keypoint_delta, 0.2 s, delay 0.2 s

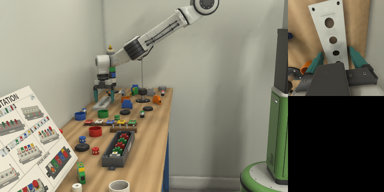R -242 432 1724, 0 100 0, -99 0 12, 86. Base. Camera 459, -1 23 97, 100 3 0

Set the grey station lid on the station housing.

R500511500500500501500499501
